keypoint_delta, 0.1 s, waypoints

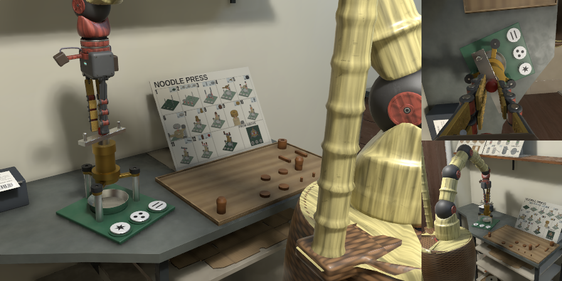R -262 333 986, 0 100 0, 57 0 -82, 20. Base. Camera 1372, 0 35 94, 100 -1 0

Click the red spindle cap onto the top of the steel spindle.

R501514500511499482488499515 B500500500
